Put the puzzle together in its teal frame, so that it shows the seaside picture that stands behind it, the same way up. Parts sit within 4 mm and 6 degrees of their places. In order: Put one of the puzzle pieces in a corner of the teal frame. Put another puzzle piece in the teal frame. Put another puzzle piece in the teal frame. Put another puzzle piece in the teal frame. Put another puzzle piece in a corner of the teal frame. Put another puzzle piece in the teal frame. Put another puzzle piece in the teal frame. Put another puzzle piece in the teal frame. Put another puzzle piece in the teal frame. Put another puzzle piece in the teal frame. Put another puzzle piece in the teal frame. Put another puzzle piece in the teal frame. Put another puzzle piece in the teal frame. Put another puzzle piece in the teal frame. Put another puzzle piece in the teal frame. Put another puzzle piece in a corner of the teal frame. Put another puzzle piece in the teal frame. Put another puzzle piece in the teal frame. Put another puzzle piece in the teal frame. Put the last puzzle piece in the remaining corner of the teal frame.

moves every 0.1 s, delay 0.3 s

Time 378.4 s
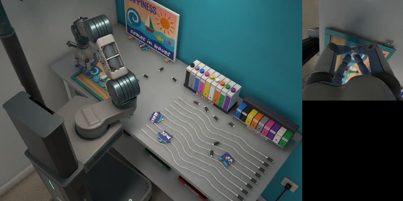C552 R418811553500600501595500531021t500480657i520500657m500520657r481500657e450706502

R552498459499504500500
R555500457499505500500e530489456
R556500456499505499500
R556499455499505499500
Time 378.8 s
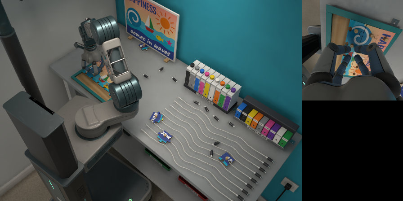C552 R431807542500600501596500527021t500480657i520500657m500520657r480500657e459699490

R556500456500504500500
R556500456500504500500
R556500456499505500500
R556500457499505499500
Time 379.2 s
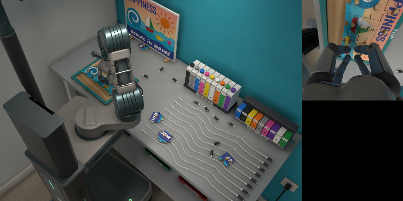C552 R454807523500600500598500520021t500480657i520500657m500520657r480500657e470694471

R556500457499505499500
R556499456499505499500e504501462
R556500456499505500500e502503466
R555500455500504500500
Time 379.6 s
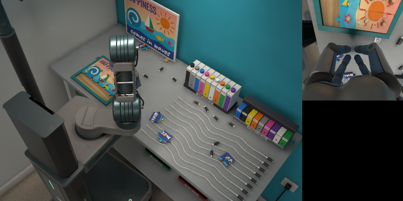C552 R477807504500600501599500514021t500480657i520500657m500520657r480500657e478691452

R556500456500504499500
R556500457499505499500
R556500456499505499500
R556500456500505499500
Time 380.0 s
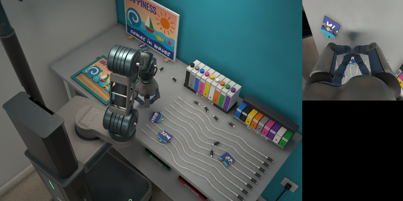C552 R501807485499600501600501507021t500480657i520500657m500520657r480500657e479691438

R556500456500505499500
R556500456499505500500
R556500457499504500500
R556500457500504499500
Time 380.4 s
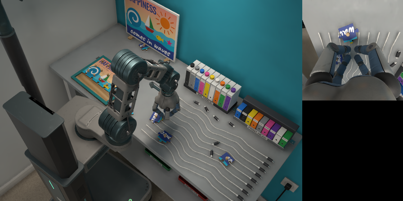C552 R524807466500600501600500500021t500480657i520500657m500520657r480500657e484692432

R556500457500505499500
R556500456499505499500
R556500457499505499500e532521486
R556500458500505499500
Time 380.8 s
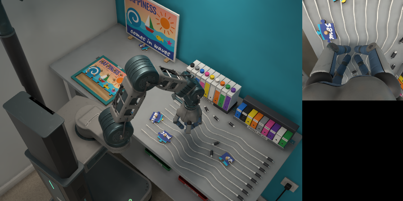C552 R547807447499600501600501494021t500480657i520500657m500520657r480500657e495696427

R553500459500504499500
R546500465499503499500
R536501473499503499500
R524504482
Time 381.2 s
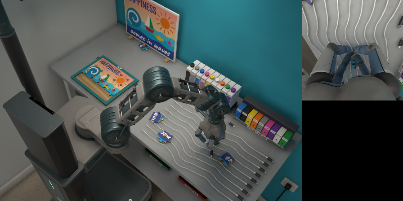C552 R570807428499600501599501486021t500480657i520500657m500520657r480500657e509704421

R515507490500501499500
R507505497
R502501500
hold
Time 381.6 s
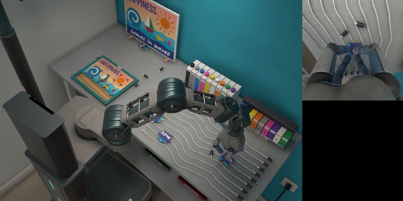C552 R586807416499600500598501483021t500480657i520500657m500520657r480500657e520713417

hold
R500507501
R500515501
R500518500t500503499i495500498m500495498r505500498
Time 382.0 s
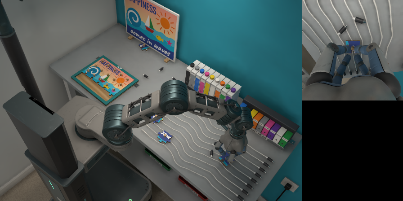C552 R587809414500600500598500482021t500480657i520500657m500520657r480500657e522714417

R500515500t500502500i498500500m500498500r502500500
R499511500t500502499i496500499m500496499r503500499
R500506500t500503501i498500501m500498501r502500501
R500503500t500504501i497500501m500497501r503500501
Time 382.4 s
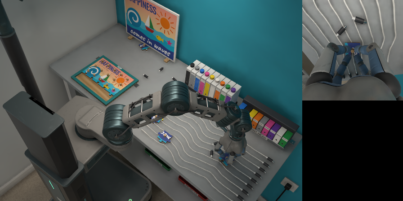C552 R587814415500600500598500482020t500480657i520500657m500520657r480500657e523716417

Ri497500501m500497501
Rt500505500i496500501m500496501r504500501
Rt500506500i495500500m500495500r505500500
Rt500501500i497500500m500500499r501500500
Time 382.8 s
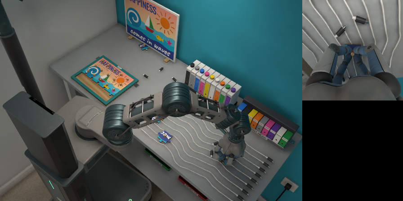C552 R587817415500600500598500482013t500484657i516500657m500516657r484500657e524717417

Rt500504497i494500496m500493496r506500496
Rt500507495i488500493m500487493r512500493
Rt500511494i485500491m500483491r516500491
hold
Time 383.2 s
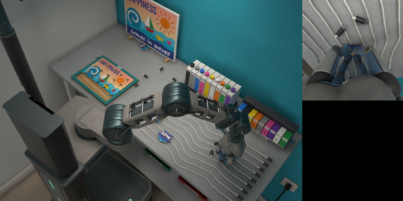C552 R587817415500600500598500482009t500487659i514500659m500515659r486500659e524717417

Rt500510495m500485492
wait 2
R500493500
R499486500
R494480503500497500500
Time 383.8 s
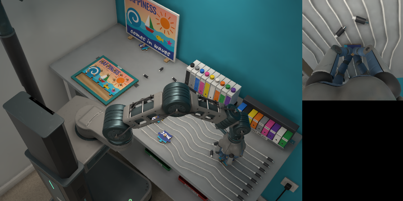C552 R587817415500600500598500482007t500488657i512500657m500513657r487500657e524717417

R488479508500492500500
R478481515500485500500e477482502
R467486522500478500500e471479503
R455492528500470500500e466476505
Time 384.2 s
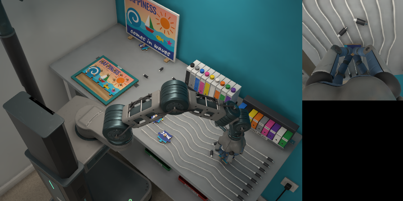C552 R586811415500600500599500485007t500488657i512500657m500513657r487500657e522715417

R447497534500465500500e463475508
R442500537500462501500e462479508
R441500537500461501500
R441500537500461501500
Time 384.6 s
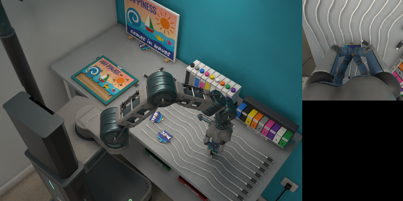C552 R571806426501600500598499521006t500488657i512500657m500513657r487500657e510706419

R442500537500461501500
R442500538500461501500
R441500538500461501500
R441500538500461501500
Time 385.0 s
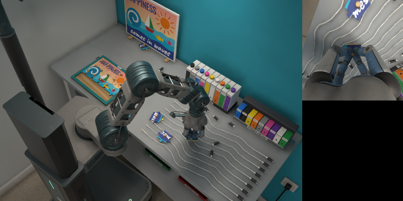C552 R546806442501600500571499570006t500488657i512500657m500513657r487500657e494697423

R441500538500461501500
R442500538500461501500
R442500538500461501500e484498505
R442500538500460501500e487500507
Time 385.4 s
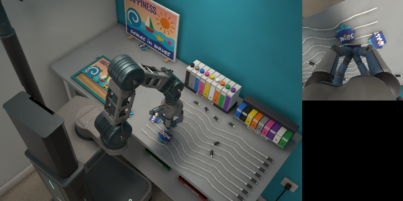C552 R522806458501600500522500598006t500488657i512500657m500513657r487500657e481692425

R441500538500461501500e491500512
R445500542500461501500e498501520
R449500546500461501500
R447500547500461501500
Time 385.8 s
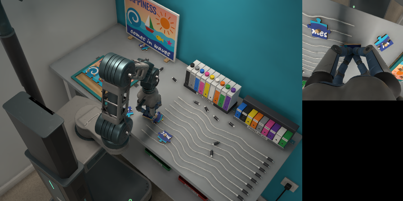C552 R498806474501600500465501594006t500488657i512500657m500513657r487500657e474691428

R444500546500461501500
R440500539500461501500
R438500531500463501500
R445500522501468501500e492501533
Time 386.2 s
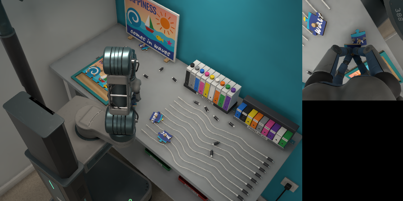C552 R475806493501600499420501559006t500488657i512500657m500513657r487500657e473691439

R456501516501474501500e494499529
R472504512500482501500e494500524
R483506509500489500500e494502518
R492508504500495500500
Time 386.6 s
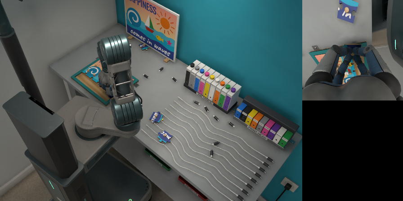C552 R452806505501600500401501513006t500488657i512500657m500513657r487500657e471692455

R498509501
R501508500501500501500
R501507500
R500504500
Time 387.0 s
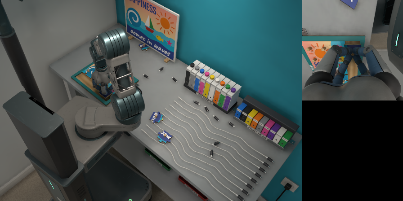C552 R445809509501600499400501498006t500488657i512500657m500513657r487500657e468693463

R500502500
hold
hold
hold
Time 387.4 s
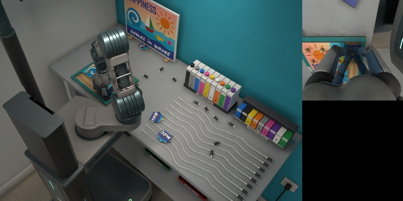C552 R445812509500600500400500498006t500488657i512500657m500513657r487500657e468693465

R500501500
R501503499
R501505499
R501506499
R500506500
R500506500
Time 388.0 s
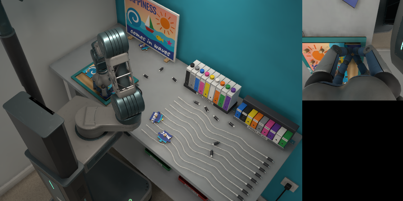C552 R445813508500600500400500498006t500488657i512500657m500513657r487500657e467694465

R500505500
hold
R500501500
R500500500
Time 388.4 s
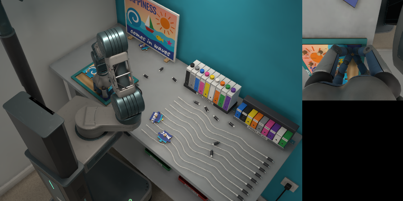C552 R445815508500600500400500498006t500488657i512500657m500513657r487500657e467694467

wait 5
Rt500504498i492501496m500492496r508501496
Rt500499500i499500500m500499500r499500500
Rt500498500i502500500m500502500r498500500
Rt500496500i504500500m500504500r496500500
hold
Rm500503500
Ri502500500r499500500
hold
R500497500t500495500i504500500m500504500r498500500
R500492500m500504500
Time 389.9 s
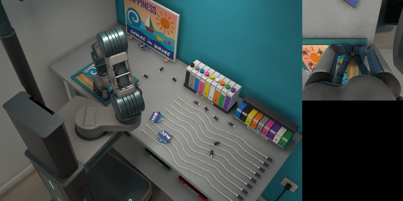C552 R445815508500600500400500498014t500484657i516500657m500517657r482500657e466694467

R503488498500502500500t500497500m500502500r498500500
R508485496500505500500
R520485492500511500500r499500500
R534487488500518500500
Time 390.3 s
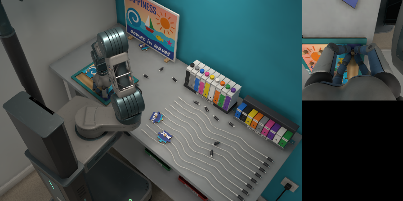C552 R446813508500600500400500498022t500479657i519500657m500521657r481500657e467694466

R547491482499525500500
R558495474499530500500
R563498468500534499500e508498459
R563500463500536499500e500501459
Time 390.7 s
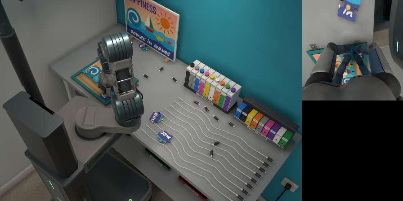C552 R456807504500600500402500518022t500479657i520500657m500521657r480500657e472692457

R561500462500536499500e499502466
R562500465500535500500
R559500470499532500500
R552500474499528499500
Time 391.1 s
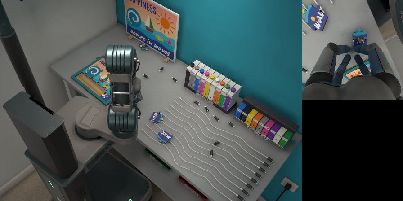C552 R482807490500600500422500563022t500479657i520500657m500521657r480500657e475691441

R538502480500522499500
R525506487500514499500
R514507493500507499500
R506504499500503499500
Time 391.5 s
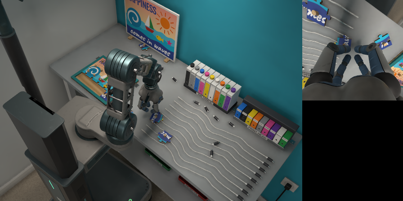C552 R504807477500600500457500590022t500479657i520500657m500521657r480500657e478691433

hold
hold
hold
hold
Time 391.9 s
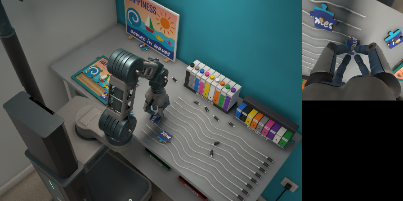C552 R510809474500600500467500594022t500479657i520500657m500521657r480500657e480692434

R499507500
R499514500i499500500m500499500r501500500
R500517500t500503499i495500498m500494498r505500498
R500515500t500501500i499500500m500499500r501500500
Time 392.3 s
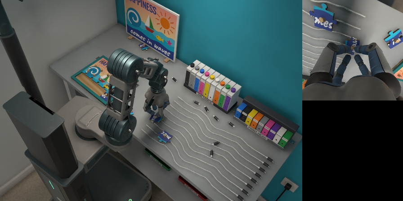C552 R510809475500600500466500594022t500479657i520500657m500521657r480500657e480692434

R500511500t500503499i496500498m500495498r505500498
R500506500t500503501i497500501m500497501r503500501
Rt500504501
Rt500504500i498500501m500497501r502500501
